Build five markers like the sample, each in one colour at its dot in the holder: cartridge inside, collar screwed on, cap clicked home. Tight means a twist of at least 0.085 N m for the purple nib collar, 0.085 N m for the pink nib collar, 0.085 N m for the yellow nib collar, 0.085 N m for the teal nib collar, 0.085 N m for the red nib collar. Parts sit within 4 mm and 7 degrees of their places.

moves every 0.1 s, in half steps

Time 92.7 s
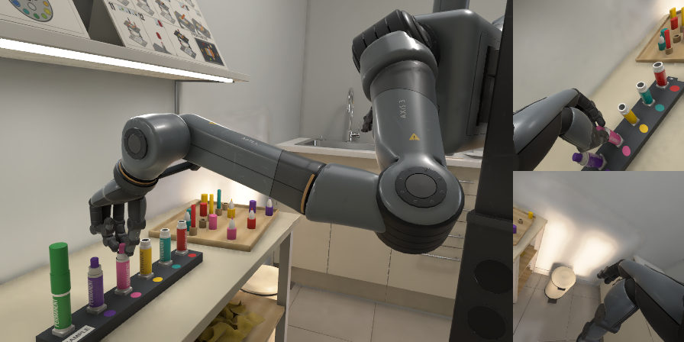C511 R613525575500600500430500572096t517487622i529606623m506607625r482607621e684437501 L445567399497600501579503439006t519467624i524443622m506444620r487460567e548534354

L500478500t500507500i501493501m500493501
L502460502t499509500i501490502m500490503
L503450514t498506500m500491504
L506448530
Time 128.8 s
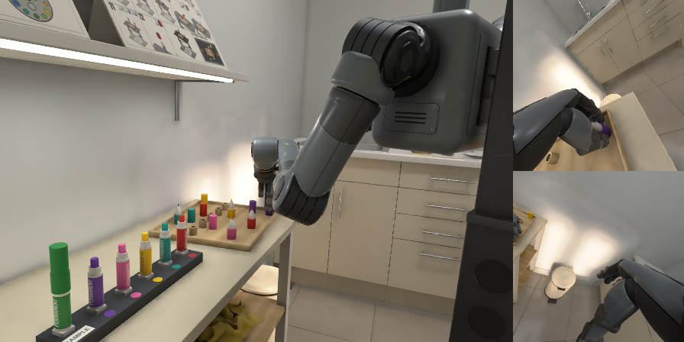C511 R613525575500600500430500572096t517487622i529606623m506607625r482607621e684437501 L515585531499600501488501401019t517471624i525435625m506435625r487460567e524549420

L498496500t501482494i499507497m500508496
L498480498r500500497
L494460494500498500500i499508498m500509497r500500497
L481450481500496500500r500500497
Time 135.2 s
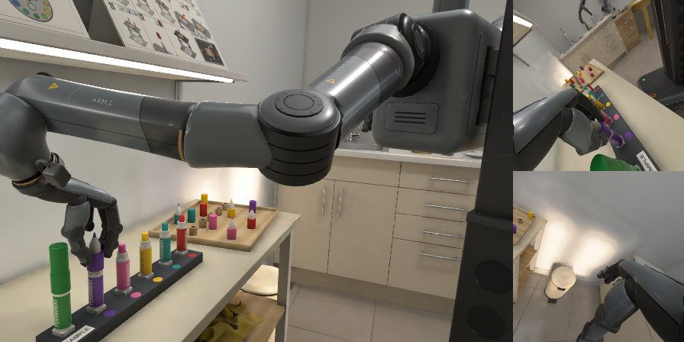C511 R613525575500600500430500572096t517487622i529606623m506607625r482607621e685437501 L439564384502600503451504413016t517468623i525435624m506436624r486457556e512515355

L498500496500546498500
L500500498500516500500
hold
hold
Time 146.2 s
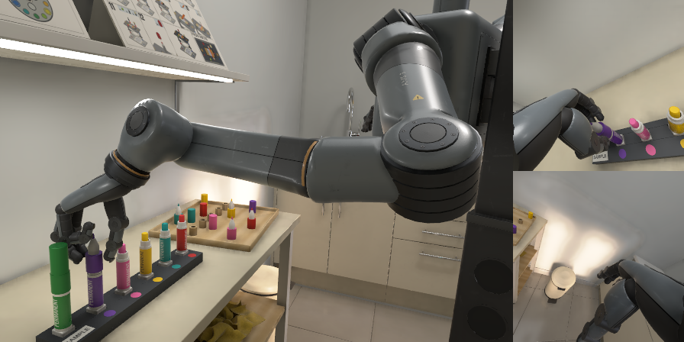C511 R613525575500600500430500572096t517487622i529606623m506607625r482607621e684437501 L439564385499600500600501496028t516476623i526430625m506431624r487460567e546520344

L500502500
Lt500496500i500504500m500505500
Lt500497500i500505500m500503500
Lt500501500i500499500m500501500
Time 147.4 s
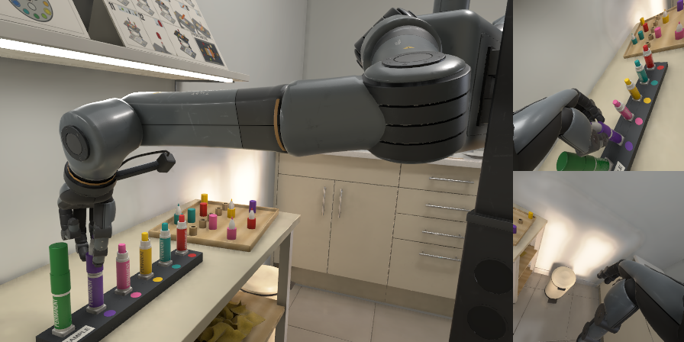C511 R613525575500600500430500572096t517487622i529606623m506607625r482607621e685437501 L440565384499600499554499416017t517470623i525436624m506437624r487460560e535505339

L500500500502604500500
L500500500502606500500r500499498
L500500500500606498500
L500500500500598498500
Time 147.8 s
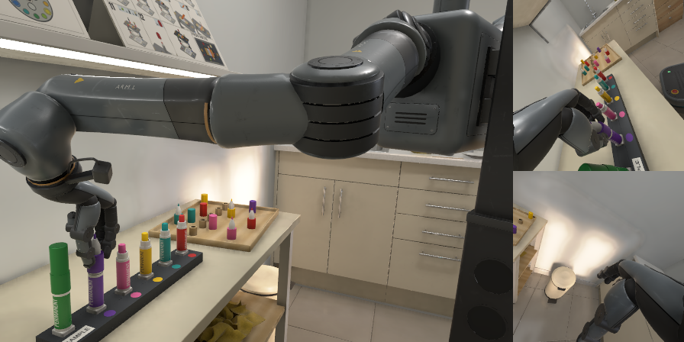C511 R613525575500600500430500572096t517487622i529606623m506607625r482607621e685437501 L440565384498600500479500402017t517470623i525436624m506437624r487459558e517505347

L500500500500586498500r500499499
L500500500500558498500
L500500498498524500500
L502500498498506500500
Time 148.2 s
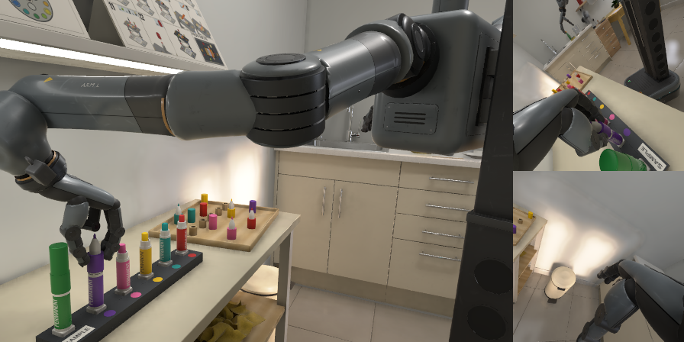C511 R613525575500600500430500572096t517487622i529606623m506607625r482607621e685437501 L439565384499600500440499420017t517470623i525436624m506437624r487458557e508504354

hold
L500500500
Lt500488496i500506498m500505498r500499500
Lt500496499i500502499m500502499
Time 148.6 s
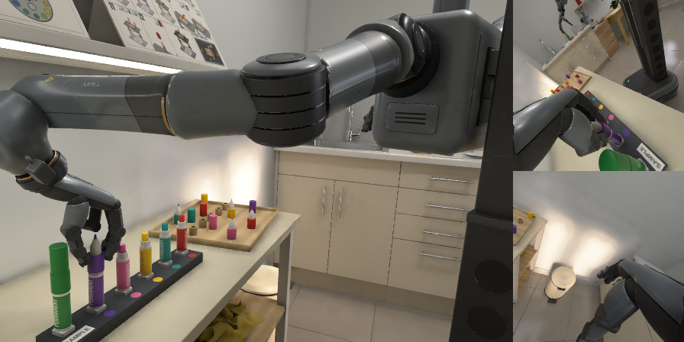C511 R613525575500600500430500572096t517487622i529606623m506607625r482607621e684437501 L439565384499600500440499420017t517470623i525436624m506437624r487458557e507504354

L500498500500496500500t500501500i500499500m500499500r500501500
L500496500500470500500i500499500m500499500r500501500
L502498500500438500500t500502500i500498500m500499500e546500465
L502500500500414500500t500502500i500498500m500498500
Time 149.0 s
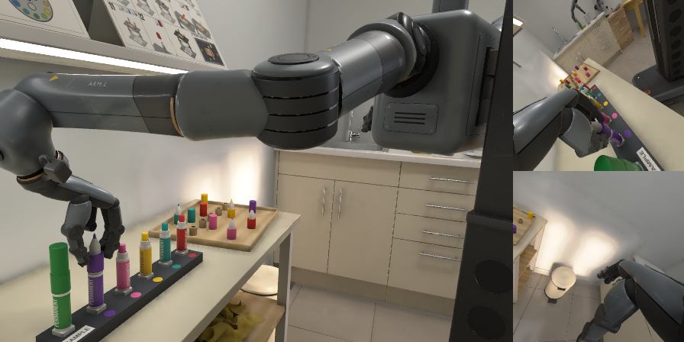C511 R613525575500600500430500572096t517487622i529606623m506607625r482607621e685437501 L439564384499600499453499412020t516472623i525434624m506435624r487458557e512504350

L502498500500402500500t501503500i500497500m500498500
L502498500502396502500i500498500m500498500
L500500500500394502500t500501500m500498500r500500502e591494458
L500500500500394502500t500501500m500498500r500501505e582496469
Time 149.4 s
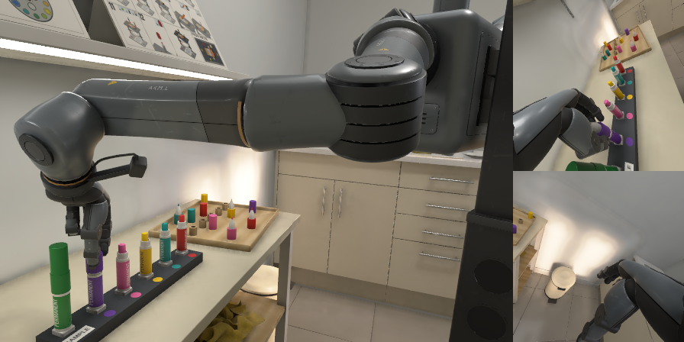C511 R613525575500600500430500572096t517487622i529606623m506607625r482607621e684437501 L440565384500600499525499403026t517474623i525431624m506433624r487458557e530505340

L500500502500398502500r500501505e581542493
L500500502500400502500i500499500r500501505e569568512
L498500504502400502500m500499500r500501504
L498498506500406504500t500501500r500500504
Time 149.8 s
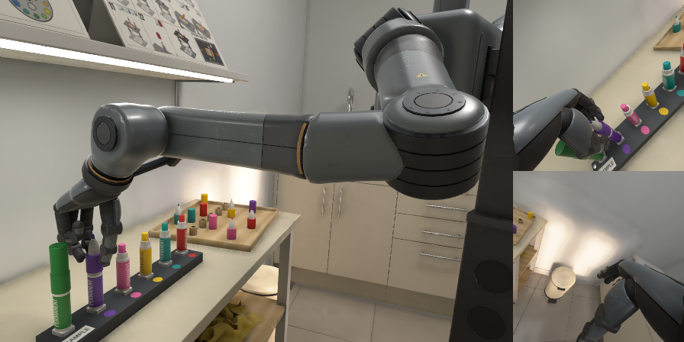C511 R613525575500600500430500572096t517487622i529606623m506607625r482607621e684436501 L440564384501600500590499456027t517475623i526431624m506431624r487460564e545515341

L498500504498418502500t500501501
L498500502500446502500
L500500502500478502500
hold
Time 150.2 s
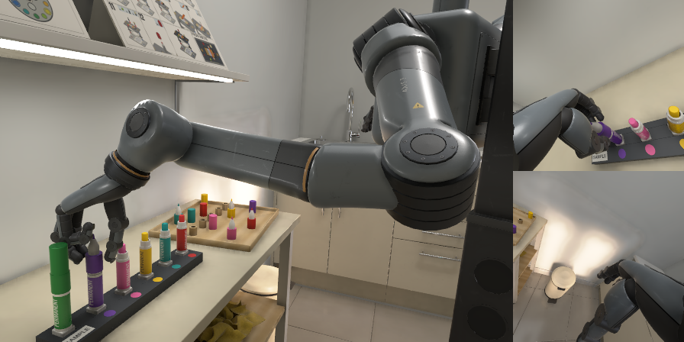C511 R613525575500600500430500572096t517487622i529606623m506607625r482607621e684436501 L439564385499600500600501496029t517476624i526430624m506431624r487459566e547523346

hold
L498500500t500495500i500502501m500503501
L498502500498500500500t500494500i500503501m500504501
Lt500494500i500505500m500505500
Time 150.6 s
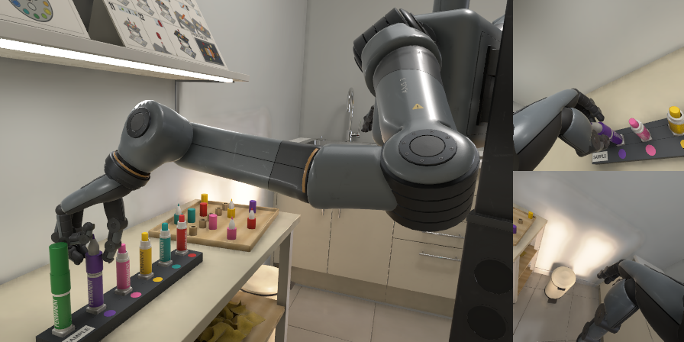C511 R613525575500600500430500572096t517487622i529606623m506607625r482607621e684436501 L439564385499600499600501496023t517472624i525432625m506433625r487459566e546523346

Lt500499499i500502499m500501499
Lt500494498i500504499m500503499
L500500500500506500500t501487496i499507498m500506498r500500497
L500500500500534500500t502481495i499510498m500509497
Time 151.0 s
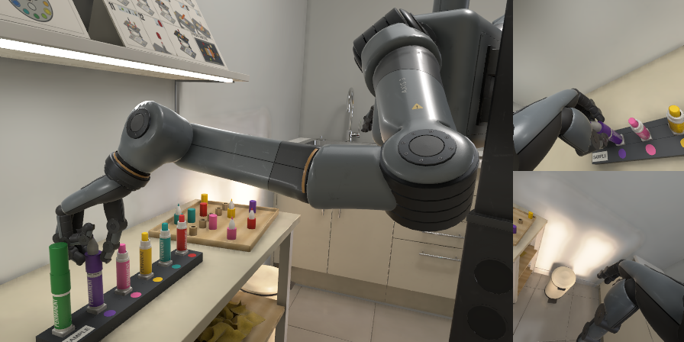C511 R613525575500600500430500572096t517487622i529606623m506607625r482607621e684436501 L439565385499600499600501495019t517470623i525434624m506435624r487459566e546523346

L500500500500564500500t502483495r500500497
L500500498500586498500r500500497e480436467
L502500496500596498500
L500500498502600498500t502485495i499508497r500500497
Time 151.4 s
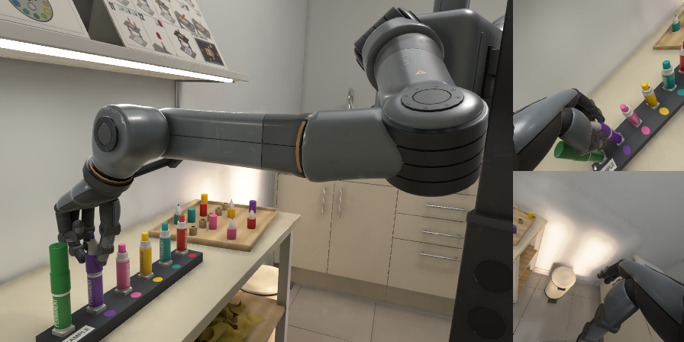C511 R613525575500600500430500572096t517487622i529606623m506607625r482607621e684436501 L440565384500600498580499440016t517468623i525435625m506436624r487459561e542511339

L498500500502602500500t502486496m500507498r500500497
L498500500502602500500
L500500500502604498500t502485495m500507497r500499498
L500500500502606498500r500499498
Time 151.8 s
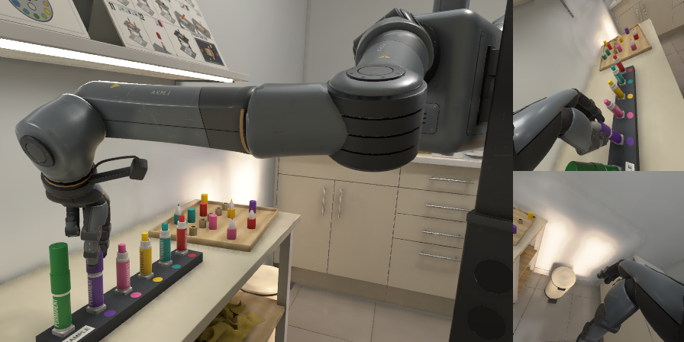C511 R613525575500600500430500572096t517487622i529606623m506607625r482607621e684436501 L439565384499600499515499401016t517469623i525435624m506436624r487459558e527508343

L500500500500606498500
L500498500500596498500
L500498500500582498500t502484495r500499499
L500498500500552498500
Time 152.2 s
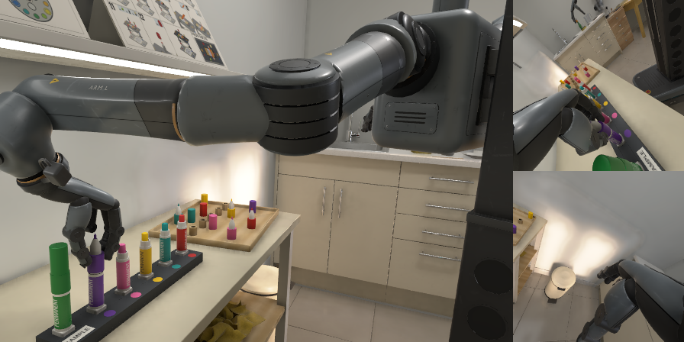C511 R613525575500600500430500572096t517487622i529606623m506607625r482607621e685436501 L439565384499600500447500415016t517469623i525435624m506436624r487458557e509506353

hold
L502498498498504500500i499509498
hold
hold
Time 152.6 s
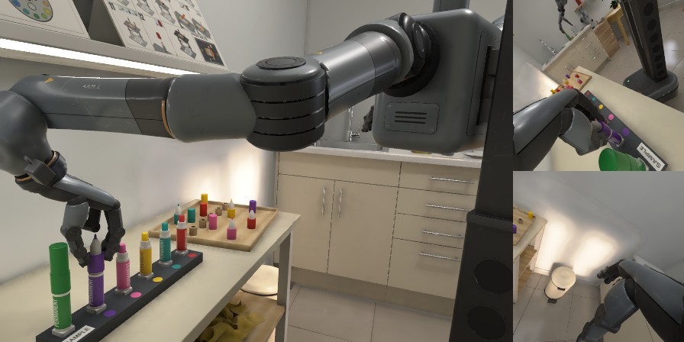C511 R613525575500600500430500572096t517487622i529606623m506607625r482607621e684436501 L439565384499600500440499420016t517469623i525435625m506436624r486457556e507505354

L500498502t501490497i500505498m500505498
L500498502500494500500t500498500i500501500m500501500
L500498500500466500500t500501500i500499500m500499500
L502498500500436500500t500501500i500498500m500499500
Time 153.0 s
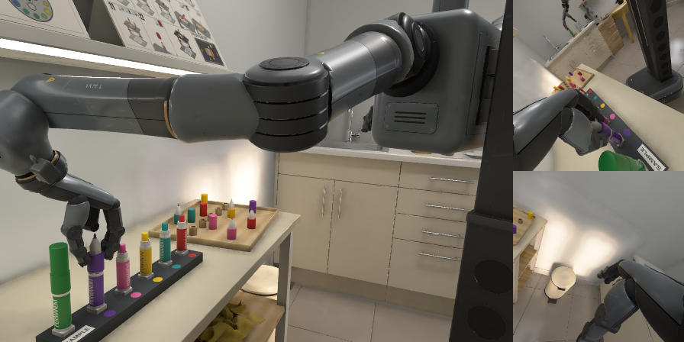C511 R613525575500600500430500572096t517487622i529606623m506607625r482607621e684436501 L439565384499600499449499414019t517470624i525434625m506435624r486457556e510506353

L502498500500412500500t500502500i500498500m500498500e569508454
L502500500500398502500t500502500i500497500m500497500
L502500498500396502500t501503500i500497500m500497500
L500498500502396502500t500503500i500498500r500500501
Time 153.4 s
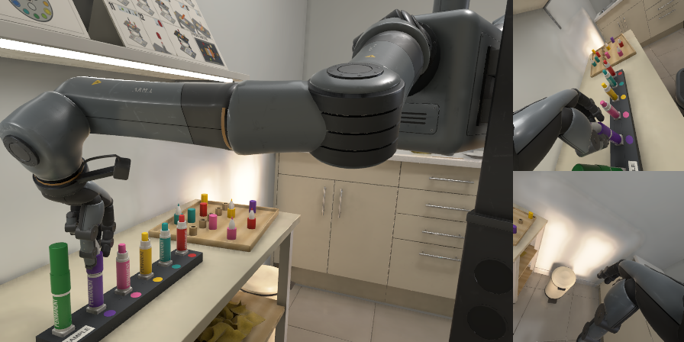C511 R613525574500600500430500572096t517487622i529606623m506607625r482607621e684437501 L439565384500600499508499400023t517472623i525432625m506433624r486457556e527507343

L500500500500396502500t500503500i500500499r500502504
L500502500500398502500i500501500m500499500r500501505e575522489
L500500502500402502500r500501505e562546506
L500500504500402502500t500501500i500500501r500501506
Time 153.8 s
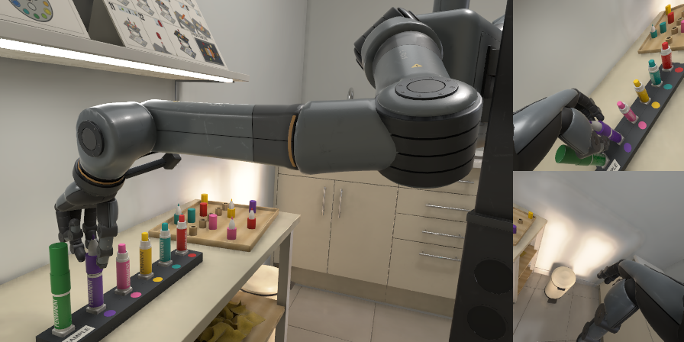C511 R613525575500600500430500572096t517487622i529606623m506607625r482607621e684436501 L440565384501600499581499442028t517475623i526431625m506431624r487459561e542512340

L498498504500408504500r500501505
L498498504500420504500
L498500502500448502500
Lr500500501
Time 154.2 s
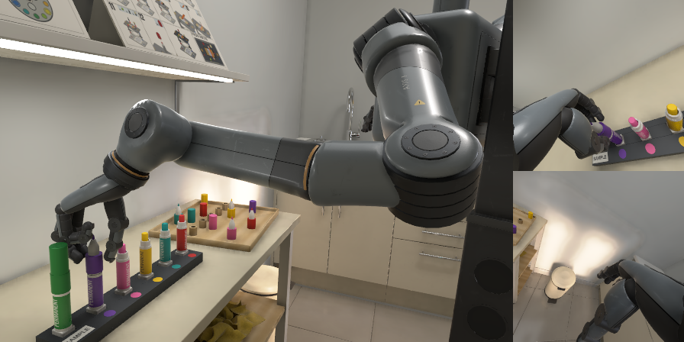C511 R613525575500600500430500572096t517487622i529606623m506607625r482607621e684437501 L439564385499600500600501494028t517476623i526431625m506431624r487460566e546523345

hold
hold
L500502502t500499500i500503499m500501500
L500502502t500495500i499507499m500505500
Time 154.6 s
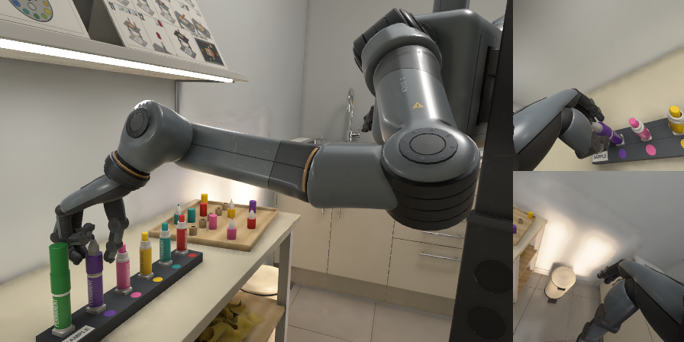C511 R613525575500600500430500572096t517487622i529606623m506607625r482607621e684437501 L439564385499600500600501495028t517476623i525432625m506431624r487460567e546523346

hold
Lt500496500i500504500m500505500
Lt500500499i500499500m500499500
L500502500500504500500t501493498i500502499m500502499r500500499
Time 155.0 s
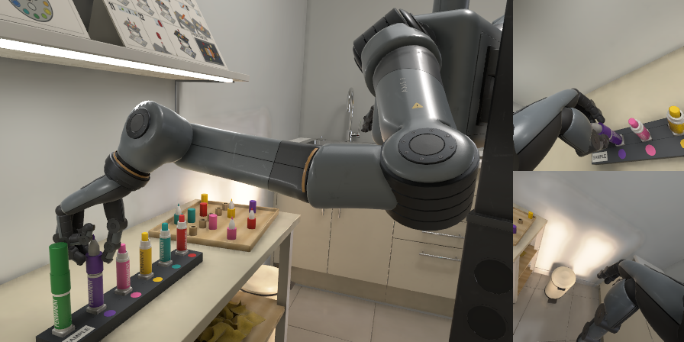C511 R613525575500600500430500572096t517487622i529606623m506607625r482607621e684437501 L439564385499600500600501495020t517472624i525436625m506436625r487460567e546523346

L500502500500532500500t501486496i500506498m500505497r500500497
L502500498498564500500t502483495i499509497m500508497
L502500496500584498500t501485496r500500497
L500500498500594498500r500500497e464434474
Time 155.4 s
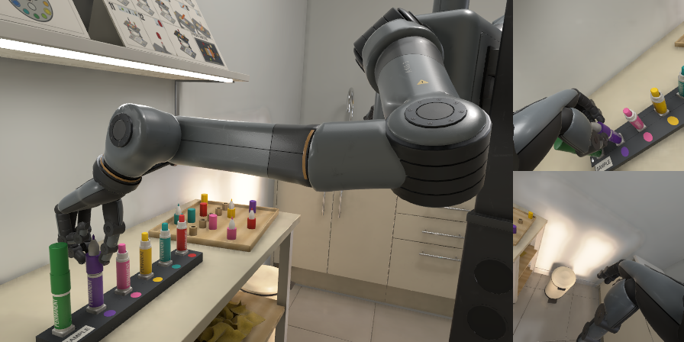C511 R613525575500600500430500572096t517487622i529606623m506607625r482607621e684437501 L440565385499600499593500464017t517470623i525436624m506436624r487460564e544513340

L500500498500596500500r500500497
L500500498502596500500r500500497
L500500500502600498500r500500497
L498500500502604498500
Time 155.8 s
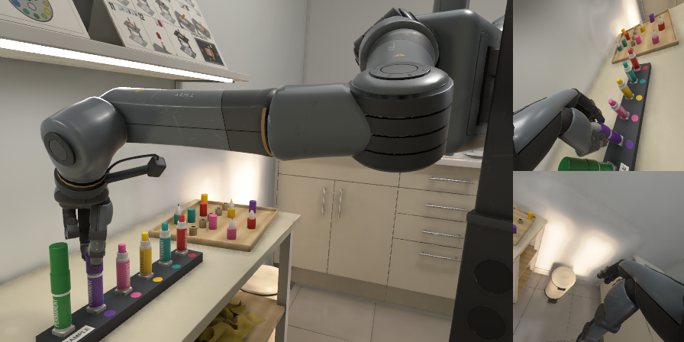C511 R613525575500600500430500572096t517487622i529606623m506607625r482607621e685437501 L440565384499600499546500411016t517470623i525437624m506437624r487460560e532507341

L498500500500606498500r500499498
L500500500500606498500
L500500500500598498500
L500500500500584498500r500499499
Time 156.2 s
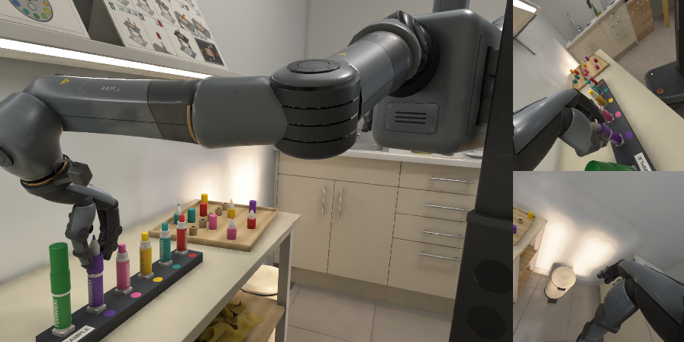C511 R613525575500600500430500572096t517487622i529606623m506607625r482607621e685437501 L439565384499600500462500407016t517470623i525437624m506437624r487459558e513506350

L500498498500558500500
L500500498498526500500
hold
hold
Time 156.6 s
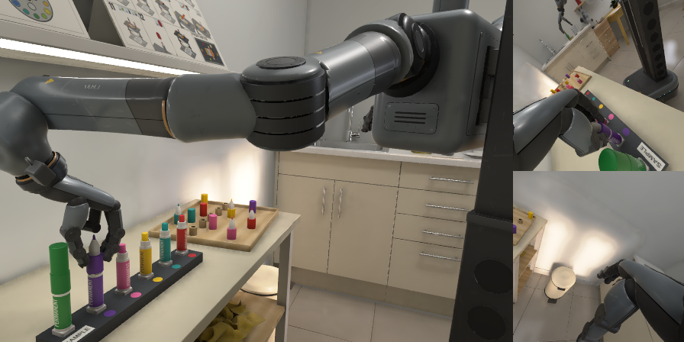C511 R613525575500600500430500572096t517487622i529606623m506607625r482607621e684437501 L439565384499600500440499420016t517470623i525437624m506436624r487458557e508505354

hold
L500498502t501492498i500505499m500504499
L500496502500494500500t500499500i500501500m500501500
L500496500500466500500t500501500i500499500m500499500
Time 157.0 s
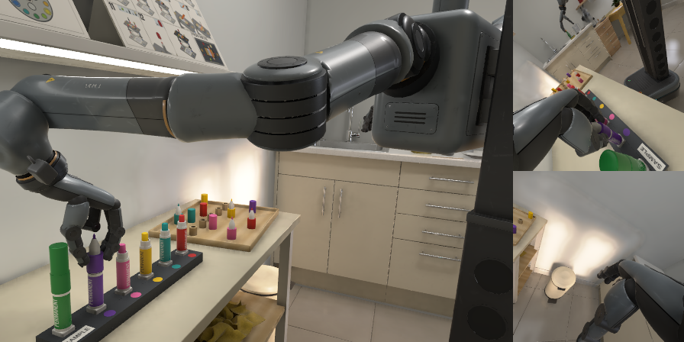C511 R613525575500600500430500572096t517487622i529606623m506607625r482607621e684437501 L439565385499600499444499417018t517471623i525436624m506436624r487458557e508505354

L502498500500436500500t500501500i500499500m500498500
L502500498500412500500t500501500i500498500m500498500e569506454
L502500498500400500500t500502500i500497500m500498500
L502500500500396502500
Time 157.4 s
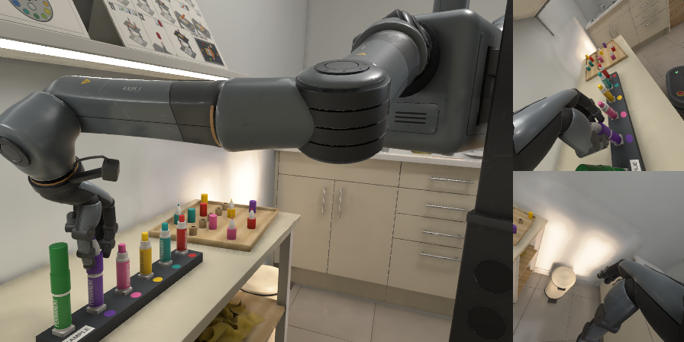C511 R613525575500600500430500572096t517487622i529606623m506607625r482607621e684437501 L439565384500600499508499400023t516473623i525433624m506433624r487458557e521506345

L500500500500394502500t500502500i500499500m500498500r500500501
L500500500500396502500t500502500i500499500m500498500r500501505
L500500502500398502500i500498500r500501505e575520487
L500500502502402502500m500499500r500501506e562542502
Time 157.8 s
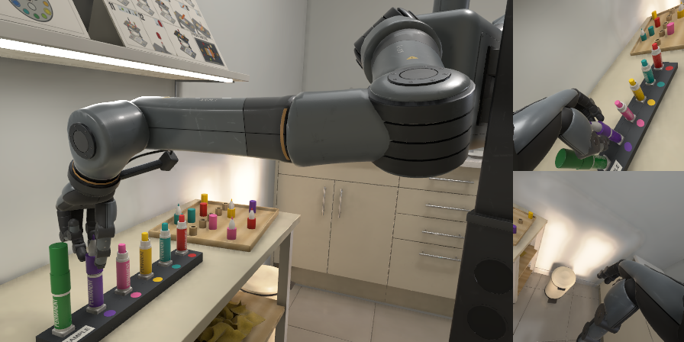C511 R613525575500600500430500572096t517487622i529606623m506607625r482607621e684436501 L440565384501600499575499434027t516475623i525432624m506431624r487459562e539508339

L500500504502404504500t500501500r500501505
L500500502500410502500
L498498502500420502500r500500502
L498500502498446502500
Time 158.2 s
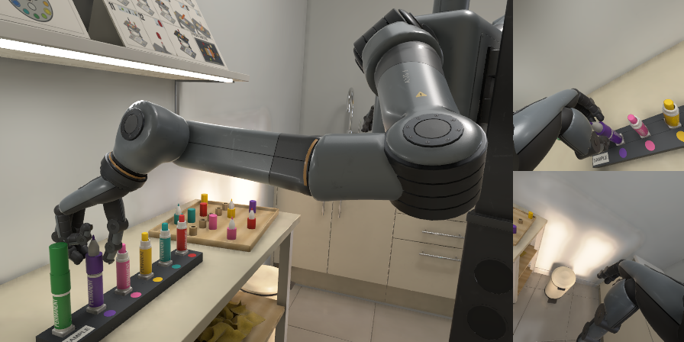C511 R613525575500600500430500572096t517487622i529606623m506607625r482607621e684437501 L439564385500600500600500491028t516475623i526431624m506431624r487460566e546519343

L500500502498478502500
hold
hold
hold
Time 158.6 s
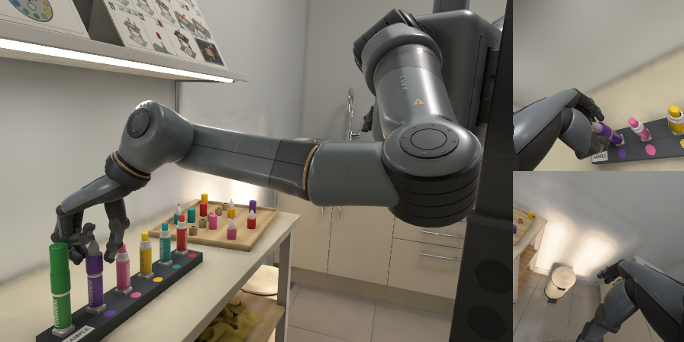C511 R613525575500600500430500572096t517487622i529606623m506607625r482607621e685437501 L439564385499600500600501496028t516475623i526431624m506431624r487460566e546522344

L498502500
Lt500496500i500503500m500504500
L500502502
Li500503500m500504500
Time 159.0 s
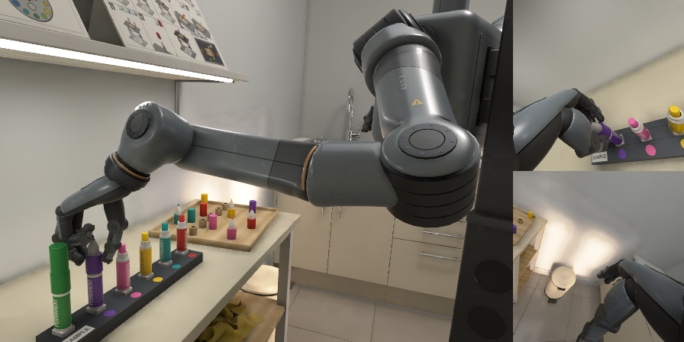C511 R613525575500600500430500572096t517487622i529606623m506607625r482607621e685437501 L439565385499600499600501495022t516472623i525433624m506434624r487460566e546522345

Lt500497500i500503500m500504500
L500500500500504498500i500503500
L500500500500532498500t500501500i500499500m500501500
L500502498500564500500t501494499i500501500m500502499r500500499
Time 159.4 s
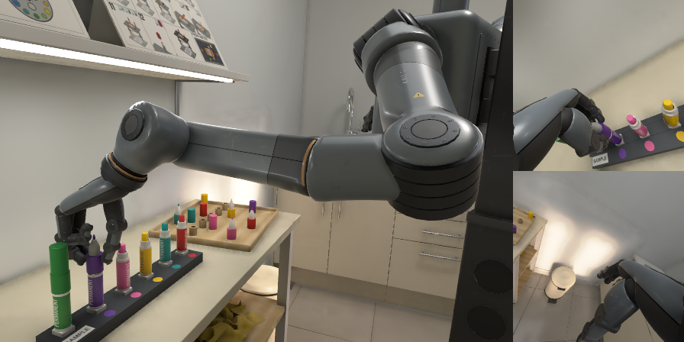C511 R613525575500600500430500572096t517487622i529606623m506607625r482607621e685437501 L439565385500600499599500485020t516472623i525435624m506436625r487460566e545520343

L500502496500584500500t502487497i500504499m500505498r500500497e484436469
L500500498502592500500t502482495i499508498m500507497
L500500500502596498500t501485495r500500497
L498500500502596500500t500485495i499510497m500509497r500500497
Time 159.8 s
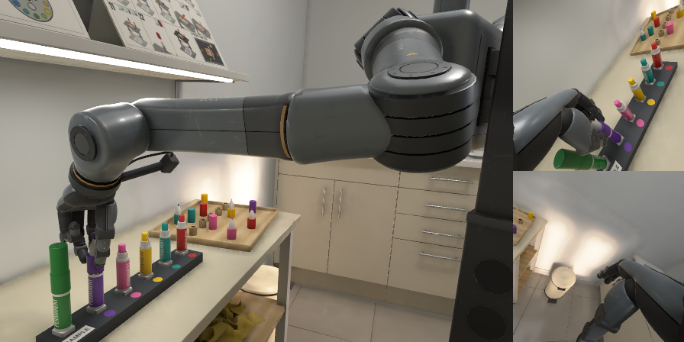C511 R613525575500600500430500572096t517487622i529606623m506607625r482607621e684437501 L440565384500600498561499421016t518468623i525435624m506437624r487459563e539507338

L498498500502600500500
L500498500502604498500m500508497r500500497
L500500502502606498500
L500500500500606500500r500499497
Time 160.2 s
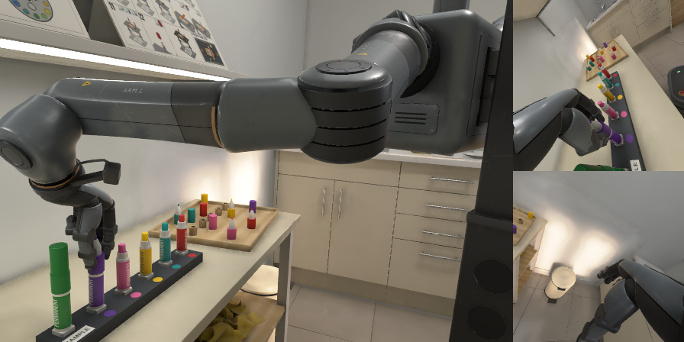C511 R613525575500600500430500572096t517487622i529606623m506607625r482607621e685437501 L439566384499600500488500401016t517469623i525435624m506438624r487459559e522506345

L500498500500598500500
L500498500500584498500
L500498500500558498500r500499499
L500498498500524498500
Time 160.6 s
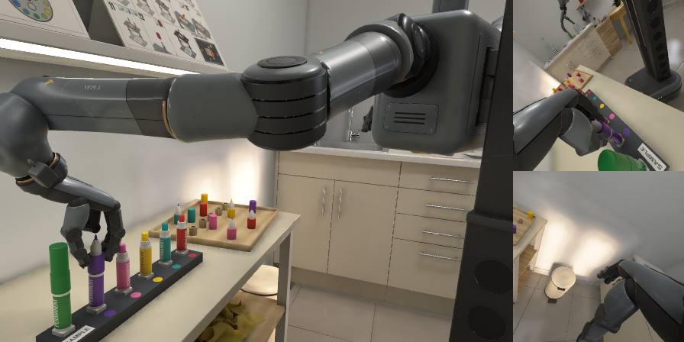C511 R613525575500600500430500572096t517487622i529606623m506607625r482607621e685437501 L439565384499600500442500419016t517469623i525435624m506438624r487458558e508505354

L500498498498506500500
hold
L500500502500500500500
L500500502t500489497i500506498m500505498
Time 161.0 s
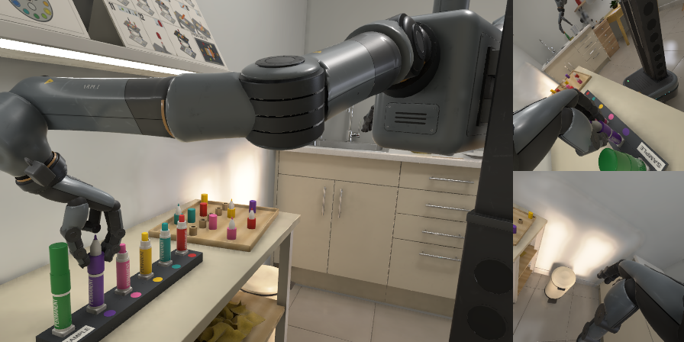C511 R613525575500600500430500572096t517487622i529606623m506607625r482607621e684437501 L439565384499600500439499420016t517469623i525435624m506437624r487458557e507505354

L500498500t500497499i500502499m500502499
L502496500500492500500t500501500i500499500m500499500
L502498500500464500500t500501500i500499500m500499500
L502500500500432500500t500501500i500498500m500498500
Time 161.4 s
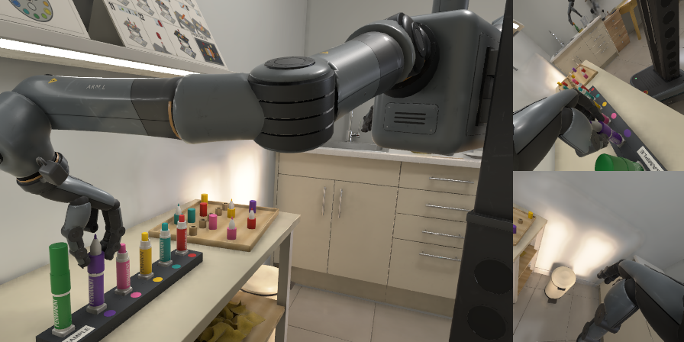C511 R613525575500600500430500572096t517487622i529606623m506607625r482607621e685437501 L439565384499600500455499410020t517471623i525434624m506436624r487458557e510505352

L502498500500410500500t500502500i500498500m500498500e571504452
L502498498500398500500t500503500i500497500m500497500
L500500498500396502500i500498500m500497500r500500501
L500500500500396502500i500499500m500497500r500501503
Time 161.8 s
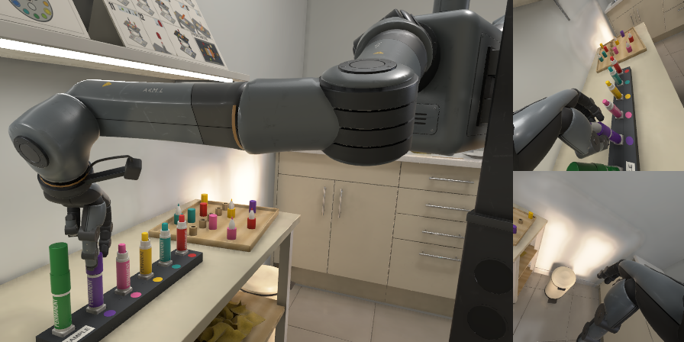C511 R613525575500600500430500572096t517487622i529606623m506607625r482607621e684437501 L439565384500600499530499405026t517474623i526431624m506432624r487458558e527506342

L500500502500400502500t500502500r500502506
L500500502500404502500r500502506e569520488
L502500502500404502500r500501505e560542504
L500500504502404502500r500500504
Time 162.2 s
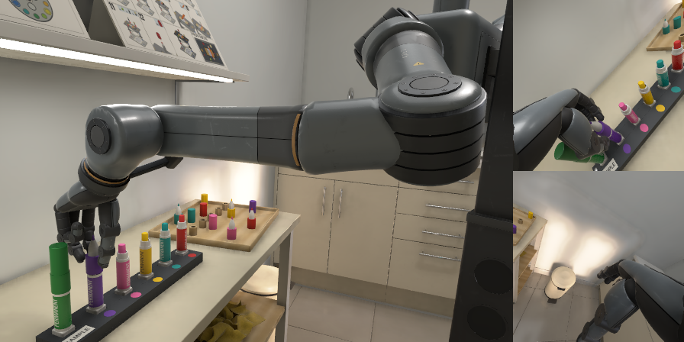C511 R613525575500600500430500572096t517487622i529606623m506607625r482607621e684437501 L440565384500600499586499449028t517475623i526431624m506431624r487460565e542510339

L498500504500412502500
L498500504500422502500
L498500502500446502500
L500500502498476502500
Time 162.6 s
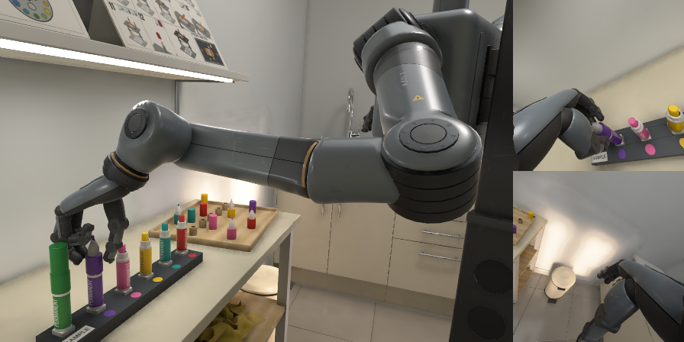C511 R613525575500600500430500572096t517487622i529606623m506607625r482607621e684436501 L439564385499600500600501495028t517476623i526431624m506431624r487460567e546520344

hold
hold
L500504500
L500504500t500496500i500503500m500504500
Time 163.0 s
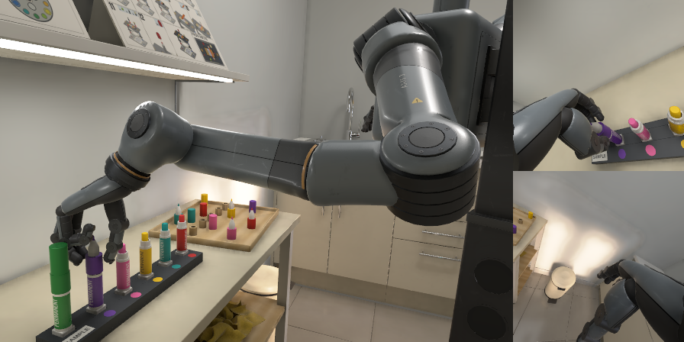C511 R613525575500600500430500572096t517487622i529606623m506607625r482607621e684436501 L439565385499600499600501496028t517475623i526431624m506431624r487460567e546521345

hold
L502502498i500503500m500504500
Lt500497500i500503500m500504500
L500500500502506500500i500503500
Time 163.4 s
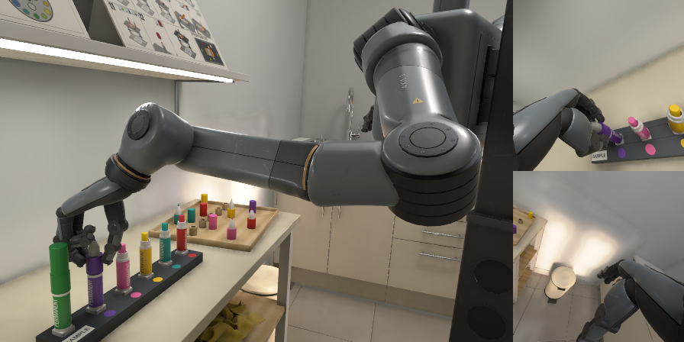C511 R613525575500600500430500572096t517487622i529606623m506607625r482607621e684436501 L439565385499600499600501496020t517472623i525434624m506435624r487460567e546521345

L500500500502534498500t500501500i500499500m500499500
L500500500500564498500t501494499i500501500m500502499r500500499
L500500498500584500500t501487497i500505499m500505498r500500497
L500500498500594500500t502484495i499508498m500508497e465436476
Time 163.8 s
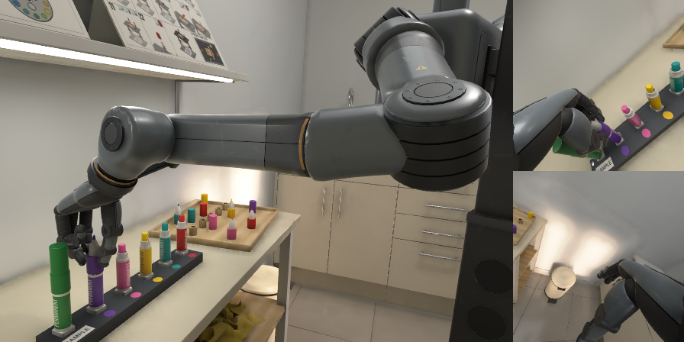C511 R613525575500600500430500572096t517487622i529606623m506607625r482607621e684436501 L440566384500600499585499448017t517469623i525435624m506436624r487460565e544511339

L500500498502594500500r500500497
L498500500502596500500t501485495i499510497m500509496r500500497
L498498502502598500500m500509497r500500497
L500498502502604498500r500500497
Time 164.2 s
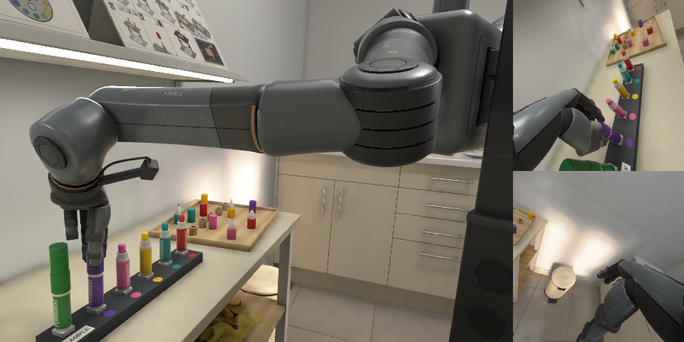C511 R613525575500600500430500572096t517487622i529606623m506607625r482607621e685437501 L440566384499600499538499407016t517469623i525435624m506437624r487460561e532506340

L500500500502606498500r500500497
L498500500500606500500
L500498500500596500500r500499498
L500498500500586498500
